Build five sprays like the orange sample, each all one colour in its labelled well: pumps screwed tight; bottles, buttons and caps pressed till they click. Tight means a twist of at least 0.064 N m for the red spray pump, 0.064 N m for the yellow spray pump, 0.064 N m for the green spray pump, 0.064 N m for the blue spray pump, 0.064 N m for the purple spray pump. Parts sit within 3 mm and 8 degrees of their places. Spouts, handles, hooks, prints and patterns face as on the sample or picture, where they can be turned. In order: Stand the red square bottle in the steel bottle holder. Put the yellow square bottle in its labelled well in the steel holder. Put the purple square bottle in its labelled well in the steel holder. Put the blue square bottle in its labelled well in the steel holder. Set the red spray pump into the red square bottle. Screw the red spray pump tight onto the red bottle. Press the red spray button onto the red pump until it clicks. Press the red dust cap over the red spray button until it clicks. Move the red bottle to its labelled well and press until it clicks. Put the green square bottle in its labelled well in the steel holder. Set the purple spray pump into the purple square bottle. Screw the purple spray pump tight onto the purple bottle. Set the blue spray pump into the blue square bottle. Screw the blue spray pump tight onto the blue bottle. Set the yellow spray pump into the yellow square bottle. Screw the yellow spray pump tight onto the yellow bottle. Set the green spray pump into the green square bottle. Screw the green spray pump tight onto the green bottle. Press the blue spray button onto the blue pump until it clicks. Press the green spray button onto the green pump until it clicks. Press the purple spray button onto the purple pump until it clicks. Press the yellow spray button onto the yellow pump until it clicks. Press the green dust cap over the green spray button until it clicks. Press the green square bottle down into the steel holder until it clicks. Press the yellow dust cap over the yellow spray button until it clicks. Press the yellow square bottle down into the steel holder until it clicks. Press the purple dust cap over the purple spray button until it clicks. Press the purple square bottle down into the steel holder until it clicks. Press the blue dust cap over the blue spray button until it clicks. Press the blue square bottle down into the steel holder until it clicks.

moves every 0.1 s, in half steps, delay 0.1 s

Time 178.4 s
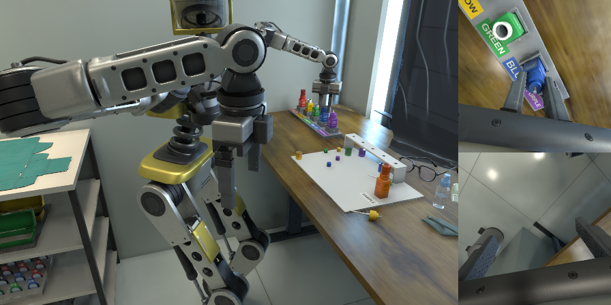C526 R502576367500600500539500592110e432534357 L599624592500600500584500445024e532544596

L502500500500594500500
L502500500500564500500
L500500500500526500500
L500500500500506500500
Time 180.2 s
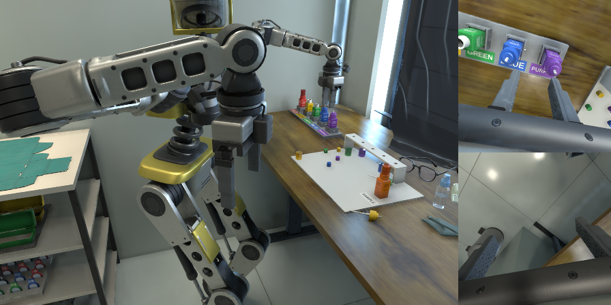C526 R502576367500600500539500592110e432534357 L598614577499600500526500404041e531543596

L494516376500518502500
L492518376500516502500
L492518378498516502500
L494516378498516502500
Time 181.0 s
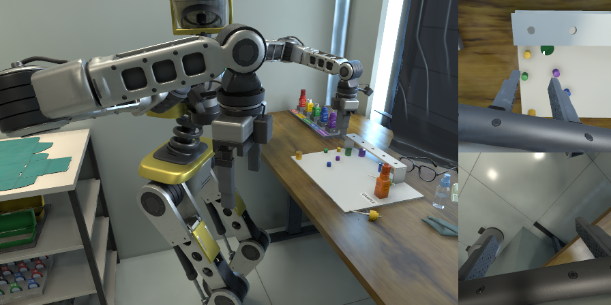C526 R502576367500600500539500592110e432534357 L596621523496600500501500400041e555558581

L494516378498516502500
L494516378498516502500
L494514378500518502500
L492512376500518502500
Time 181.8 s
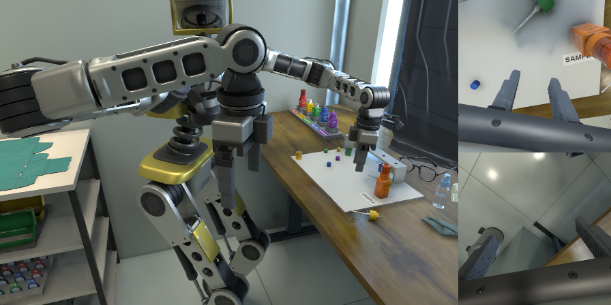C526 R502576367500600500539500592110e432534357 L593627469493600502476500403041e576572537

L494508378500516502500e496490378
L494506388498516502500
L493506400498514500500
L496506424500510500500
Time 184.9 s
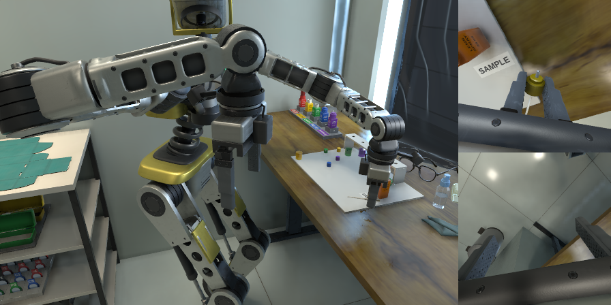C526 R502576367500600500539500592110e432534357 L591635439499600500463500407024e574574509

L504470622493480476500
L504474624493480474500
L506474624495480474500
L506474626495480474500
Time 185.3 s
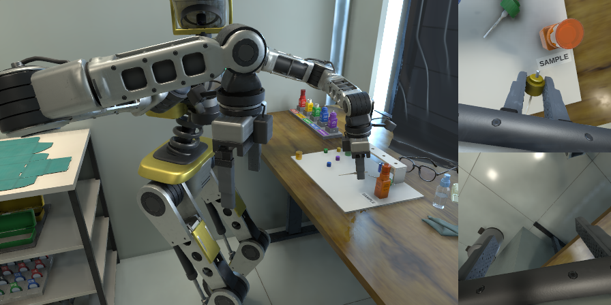C526 R502576367500600500539500592110e432534357 L592628465519598495476499403024e575571540

L506472626497480472500
L506472626499480472500
L504472626499480472500
L506472626499480472500
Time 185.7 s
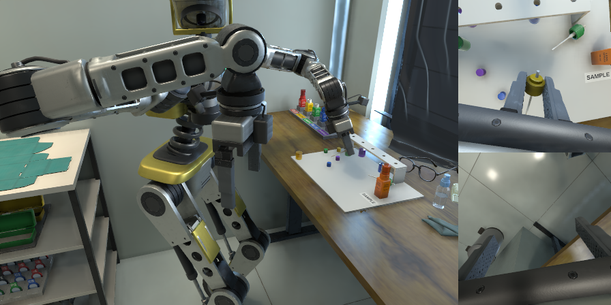C526 R502576367500600500539500592110e432534357 L593622493540592496491500400024e566566566

L506472628501480472500
L506470628501480472500
L504470628503480470500
L504470630505480470500
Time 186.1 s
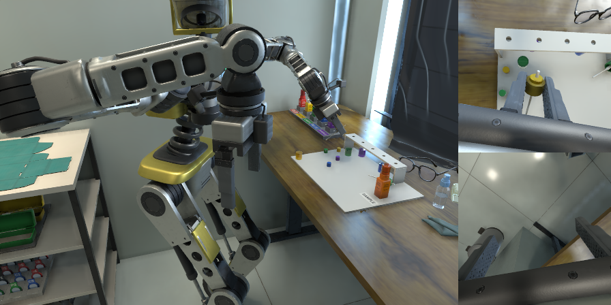C526 R502576367500600500539500592110e432534357 L594615520558581503506499400024e547555588

L504470630505480472500
L504470632505480472500e399436529
L502474632507478472500
L502476632507478472500
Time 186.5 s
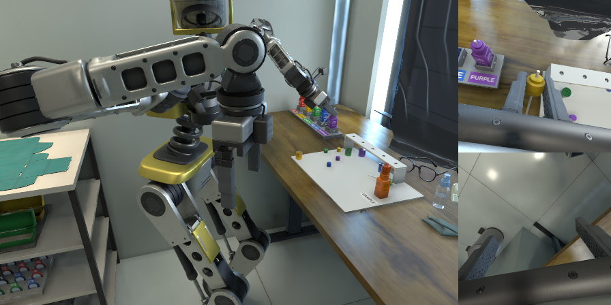C526 R502576367500600500539500592110e432534357 L594609549573566515521500402024e525539597

L502482632509480472500
L502486634511480472500e444476502
L500490634511480472500e456494501
L500492634513480472500e470504501
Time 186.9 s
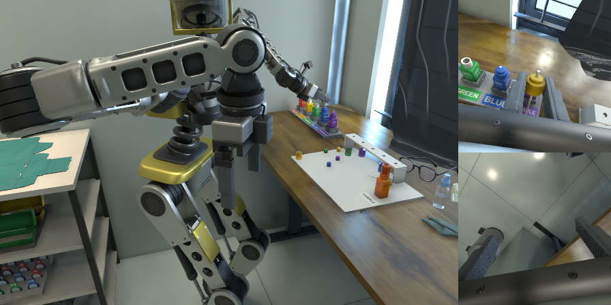C526 R502576367500600500539500592110e432534357 L594605578582549531536500407024e510531598

L500496632513480472500e488512502
L500498632513478474500e496518504
L498498624515480476500
L496498612515482478500
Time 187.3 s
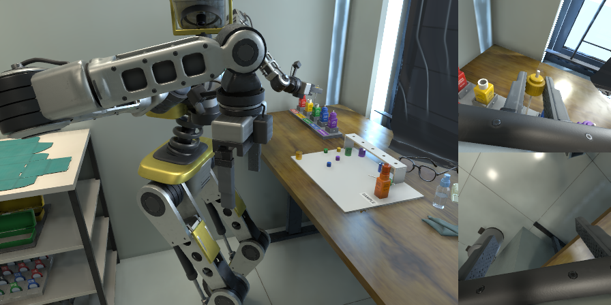C526 R502576367500600500539500592110e432534357 L594604607583528548550500413024e505533599

L497498590511486482500
L498500566508490488500
L499500536504492494500
L500500512502496498500
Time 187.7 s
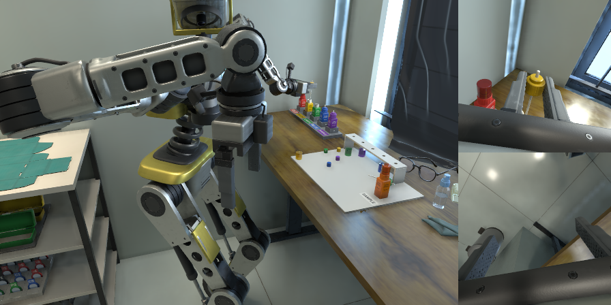C526 R502576367500600500539500592110e432534357 L593604627581513558558500419024e509537599

hold
L500500500
hold
L500512500
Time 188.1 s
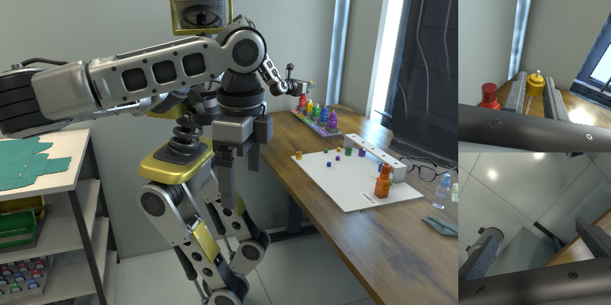C526 R502576367500600500539500592110e432534357 L593604629580511559560500420024e509537600

L498530500498500502500
L500544500
L500550500
L500546500
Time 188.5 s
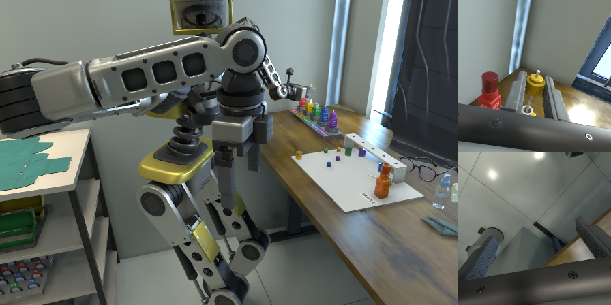C526 R502576367500600500539500592110e432534357 L593611629580512559560500420024e514540599

L500538500e550518492
L500524500
L500512500
hold
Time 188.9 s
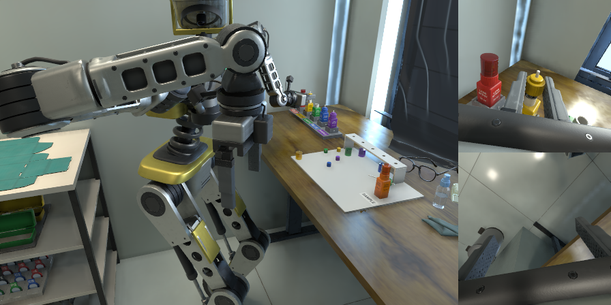C526 R502576367500600500539500592110e432534357 L593618629580512559560500420024e523543598

hold
L500500498500500502500
hold
L500504500e512500496
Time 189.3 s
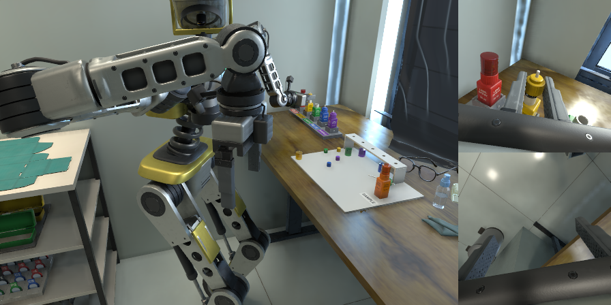C526 R502576367500600500539500592110e432534357 L593618629579513559560500420024e523544598

L500508500e514500496
L500508500e512502496
L500506502
L500508500
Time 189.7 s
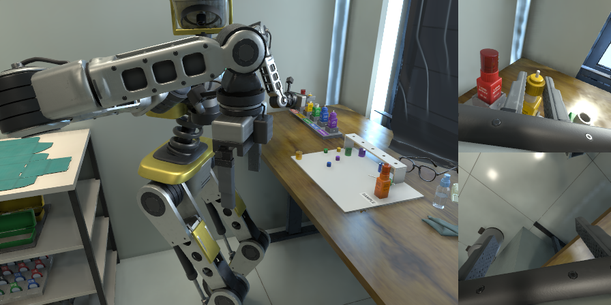C526 R502576367500600500539500592110e432534357 L593619629580513559560500420024e525544598

L500510500
hold
hold
L500508498
hold
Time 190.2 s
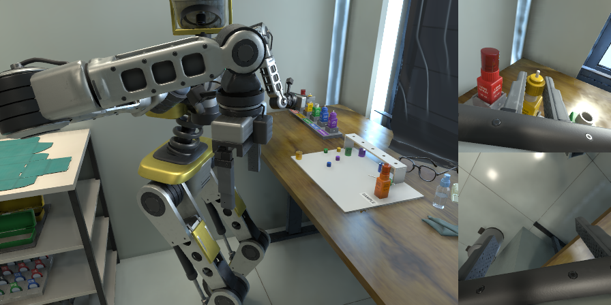C526 R502576367500600500539500592110e432534357 L593620629579512560560500420024e527545597

L500506498
L500502498
L500498498
L500496500
L498496500
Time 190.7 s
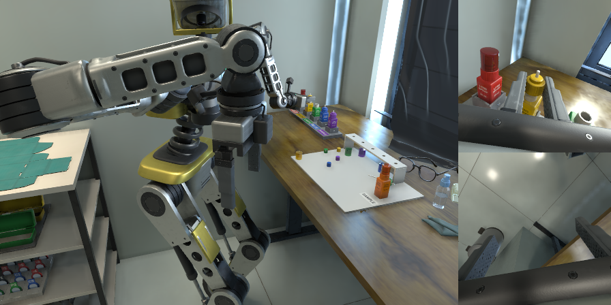C526 R502576367500600500539500592110e432534357 L593620629579513559560500420024e526544597

L498500500
L500504500
L500508500
L500508500
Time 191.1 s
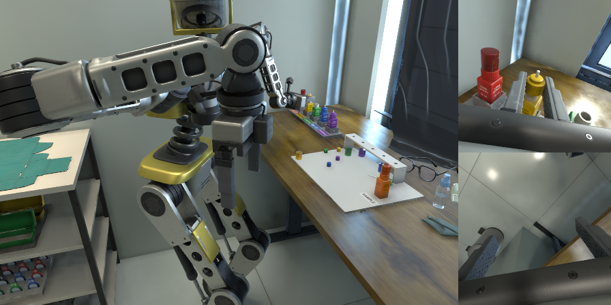C526 R502576367500600500539500592110e432534357 L593620629580513559560500420024e526544598

L500506500
hold
hold
hold
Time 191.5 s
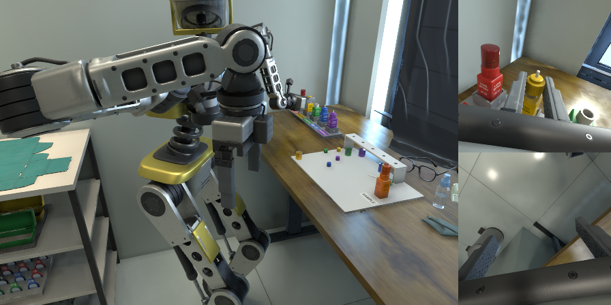C526 R502576367500600500539500592110e432534357 L593621629579513559560500420024e527545597

L500504500
L500506500
L500506500
L500504500498500500514
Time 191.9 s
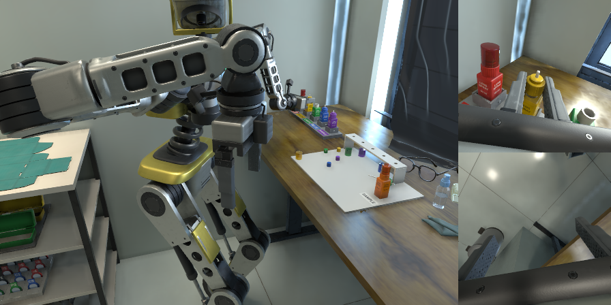C526 R502576367500600500539500592110e432534357 L593621629580513559560500420024e528545597

L500504500
hold
hold
L498498500500496502500
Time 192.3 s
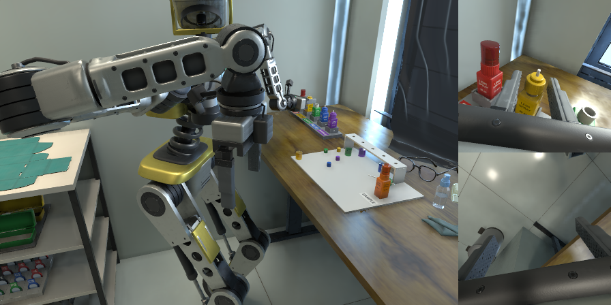C526 R502576367500600500539500592110e432534357 L593622629580513559560500420038e528546597

L498500502492474512500
L498502504481450521500
L496502504471436523500
L492504502463428523500
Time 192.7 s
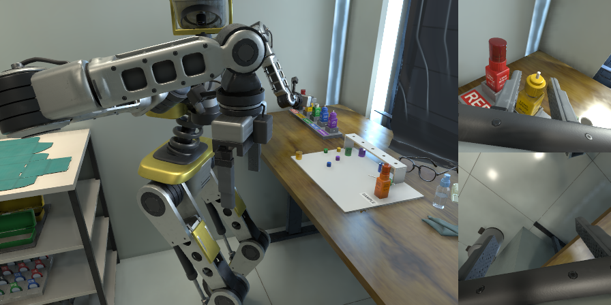C526 R502576367500600500539500592110e432534357 L592622629560527575578500437038e526544597

L490506500457422521500
L492506498452418514500
L492506496448414508500
L492506494446412500500
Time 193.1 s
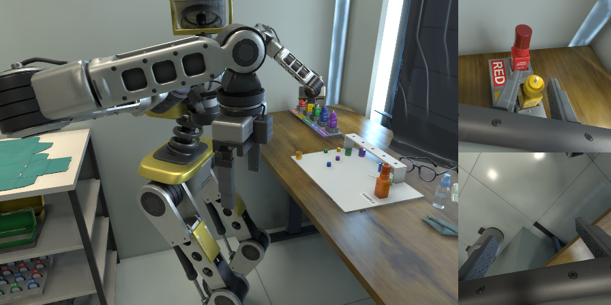C526 R502576367500600500539500592110e432534357 L591622630507558581600499492038e530546596

L492504490446410490500
L494502490449410480500
L498502492453410472500
L500500496459410465500
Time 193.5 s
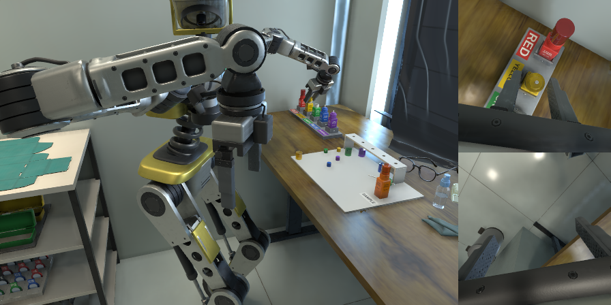C526 R502576367500600500539500592110e432534357 L590623628471586543582499557038e539549593

L502500496467410459500
L502498498473410453500
L502498500483408455500
L500498500493404464500
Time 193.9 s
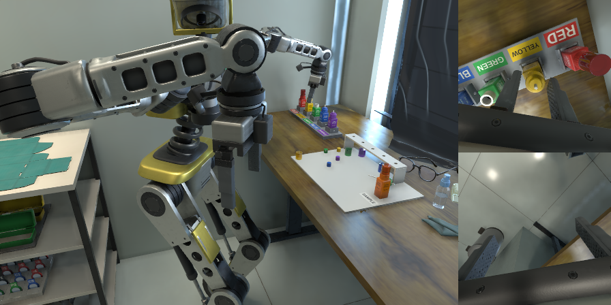C526 R502576367500600500539500592110e432534357 L591623627487599505527499596038e537548593

L500500498499400478500
L500500500500398490500
L502500500500396498500
L500500500500394500500e498504502
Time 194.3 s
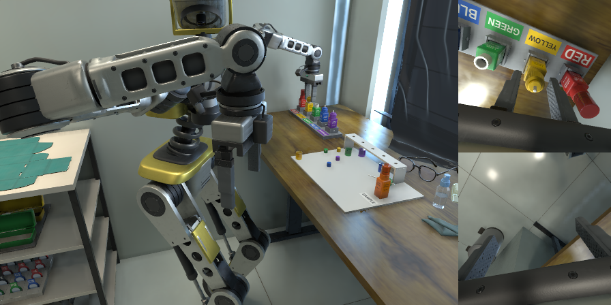C526 R502576367500600500539500592110e432534357 L591623627500600500454500589038e529545596

Re498494502 L500500500500394500500
L498500500500394500500
L500500500500394502500
L500500500500394500500
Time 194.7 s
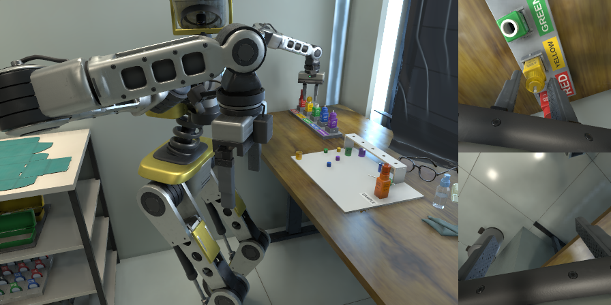C526 R502575367500600500539500592110e432533357 L591623627500600500404500529038e529545597

L500500500500394500500
L500500500500394500500
L500500500500394500500e498504502
L500500500500394500500
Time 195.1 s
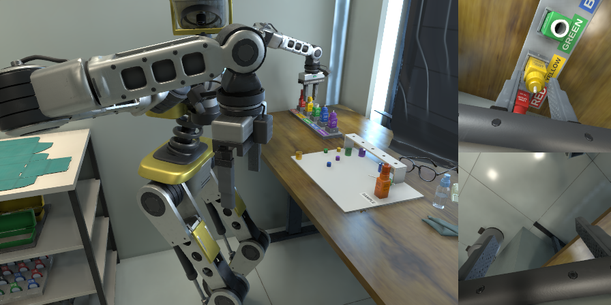C526 R502576367500600500539500592110e432533357 L591623627500600500412500452038e530545596

L500500500500400500500
L500500500500406500500
L500500500500424500500
L500500500500446500500
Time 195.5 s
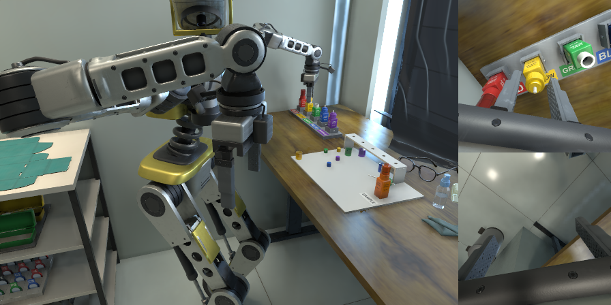C526 R502576367500600500539500592110e432534357 L591623627500600500467500406038e529545596

L500500500500468500482
hold
hold
hold
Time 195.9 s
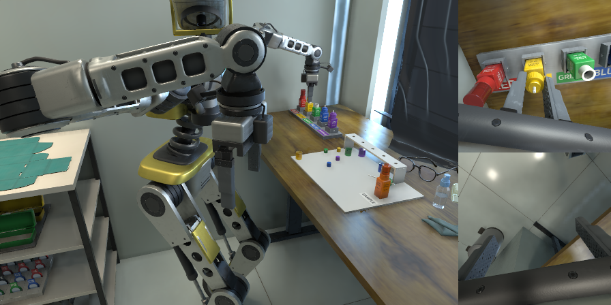C526 R502576367500600500539500592110e432534357 L591623627500600500486500401024e529545596

L500500500500524500500
L500502500500568500500
L500502498500600500500
L500502498500608500500
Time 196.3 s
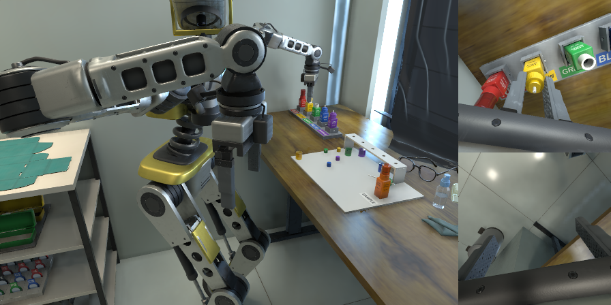C526 R502576367500600500539500592110e432534357 L591623627500600500454500411024e529545596

L500502500500610500500
L500502500500610500500
L500502500500610500500
L500502500500610500500
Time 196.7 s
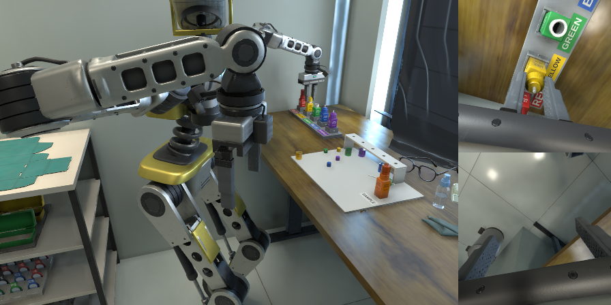C526 R502576367500600500539500592110e432534357 L591623627500600500404500473024e529545596

L500502500500610500500
Re500500498 L500502500500610500500e500510500
L502502500500610500500
L502502500500610500500
